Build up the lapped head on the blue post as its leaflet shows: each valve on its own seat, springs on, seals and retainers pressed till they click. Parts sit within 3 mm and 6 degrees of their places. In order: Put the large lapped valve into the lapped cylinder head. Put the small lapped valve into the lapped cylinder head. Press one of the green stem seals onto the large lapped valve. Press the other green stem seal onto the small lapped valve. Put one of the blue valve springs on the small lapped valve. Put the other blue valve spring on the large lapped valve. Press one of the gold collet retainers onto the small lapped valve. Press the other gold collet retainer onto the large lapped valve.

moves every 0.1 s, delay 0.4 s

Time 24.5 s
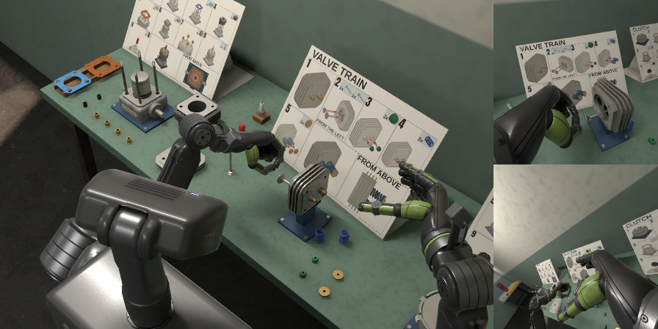C545 R559680413429523566568501573096t515488623i521606624m504606625r487607622l472604602e579744346 L518749491550583475431521431000t517460607i519448608m506457575r490460566l479461559e441768449

L500505499491503500500
L500506499490503500500
L501506498490503499500i500502499m500500499r500500499
L501506498490503499500
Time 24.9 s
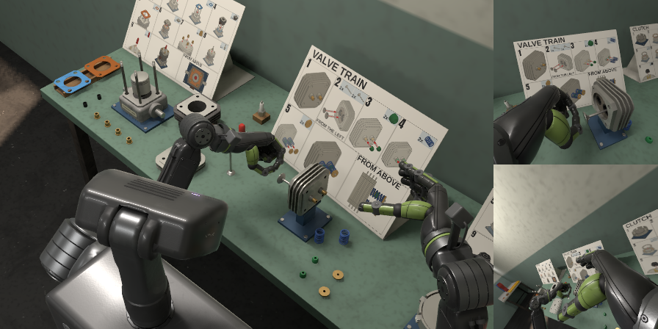C545 R559680413429523566568501573096t515488623i521606624m504606625r487607622l472604602e579744346 L518750490549582472430518431000t518460606i520449608m506457571r490460562l479461556e442768449

L501507498490502500500
L502505498492502500500t500498499
L503503495495502500500i500501499
L505501493497501500500
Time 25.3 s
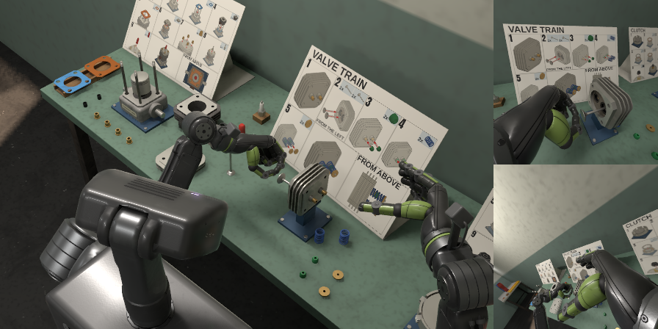C545 R559680413429523566568501573096t515488623i521606624m504606625r487607622l472604602e579744346 L519753489548576456427507432000t518460606i519449608m506456568r490459561l478460555e443767449

L508499490t500499499
L511498488
L513498486
L513498486e499501499
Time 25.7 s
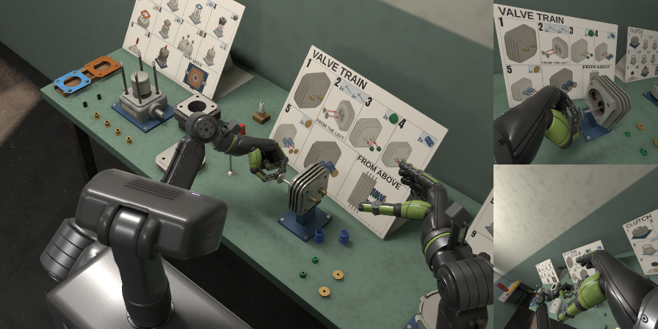C545 R559680413429523566568501573096t515488623i521606624m504606625r487607622l472604602e579744346 L520755488547571447425500434000t517460606i519449608m506456568r490459560l478460555e444767450

L512498487e496500501
L508499490e499501500
hold
hold
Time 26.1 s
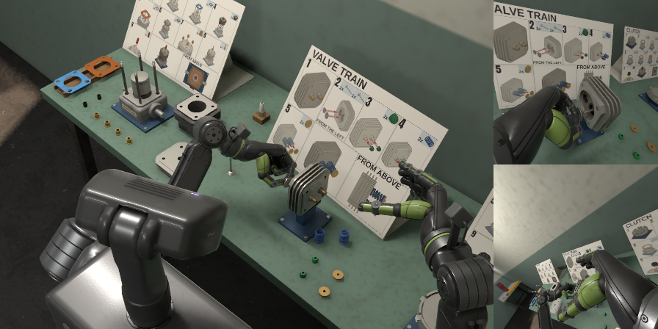C545 R559680413429523566568501573096t515488623i521606624m504606625r487607622l472604602e579744346 L525754483547571447425500434000t517461606i519449607m506456568r490459560l478460555e447768448

hold
hold
hold
L492499507500499500500
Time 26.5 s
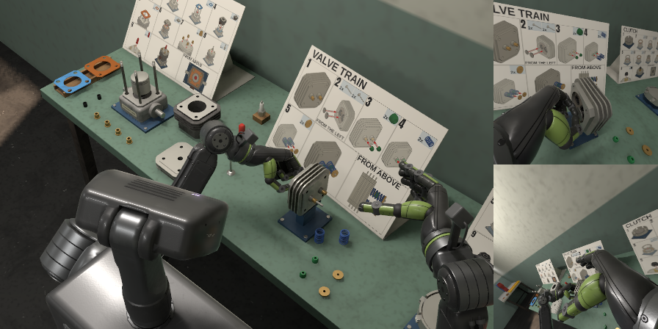C545 R560680413429523566568501573096t515488623i521606624m504606625r487607622l472604602e579744346 L528754480546571447425500434000t517461606i519449607m506456568r490459560l478460555e446768448

L484499514500498500500
L481500514500494500500t500501500i500498500m500500501r500500501l501501501
L483502511500489501500t500506500i499492500m500501503r500501503l501501503
L482502509501485501500t500509501i498488500m500500505r500502504l501501503
L479503509501482501500m500500505l500501503
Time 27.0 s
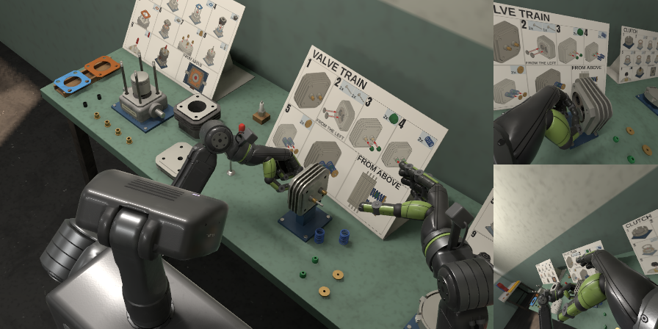C545 R560680413429523566568501573096t515488623i521606624m504606625r487607622l472604602e579744346 L527754481547571447425500434000t517461606i519449608m506456568r490459560l478460555e446768448

L476503508500480501500t500504500m500500502r500500502l500500502
L475503508500480502500i500498500m500500501
L475504508500481502500r500499501
L475504508500481502500
